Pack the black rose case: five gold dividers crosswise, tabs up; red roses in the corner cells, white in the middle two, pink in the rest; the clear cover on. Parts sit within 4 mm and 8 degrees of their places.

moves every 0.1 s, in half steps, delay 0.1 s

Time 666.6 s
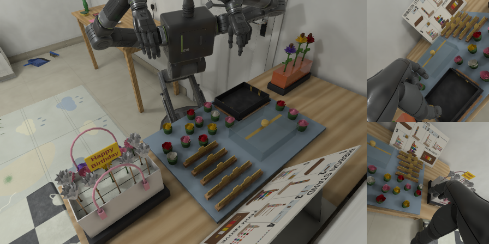C543 R465594461500600500535500406096t515488623i521606624m504606625r487607622l472604602e401597503 L550612483500600500467500594040t515492624i516417625m506456574r490460566l479461560e605588548

R443496610500492500500 Lt500489500i500512500
R443498610500492500500e446520548 Lt500491500i500512500
R445498606500494502500e450518548 Lt500491500i500510500
R452498596500494502500 Lt500491500i500505500
R459498585502494500500 Lt500499500
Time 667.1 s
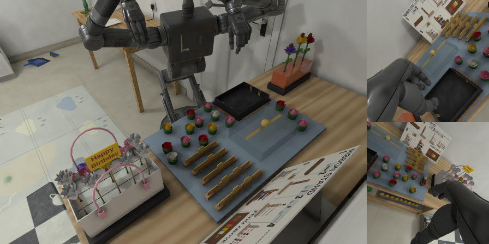C543 R450594486500600499540499408096t515488623i521606624m504606625r487607622l472604602e388601514 L549612483500600500467500594015t515476624i516435625m506456574r490460566l479461560e605588548

R469498564e475510530 Lt501489497i502513496m500500499r500499498l500499498
R478498544e482504527 Lt500498500i500502500m500500501r500499500l501500500
R490498525e491500515 Lt500497501m500500501
Re495500508 Lt500501501i499497501r500500501l500500501
R502498504500498500500 Lt501483494i502516494m500500498r500500498l500500498
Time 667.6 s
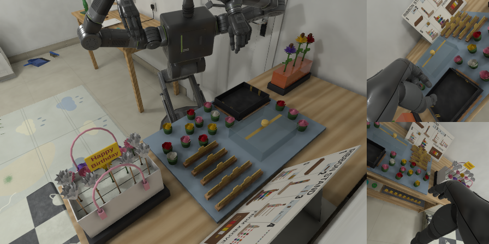C543 R444594498500600500542500409096t515488623i521606624m504606625r487607622l472604602e382604521 L550612483500600500467500594007t515470625i516439625m506456575r490459566l479461560e605588548

Lt499499500i499499501m500500499r499500500l500500499
Li499494502l500500501
Lm500500501r500500501l500500501
Lt500503501
R502496504 L502496504
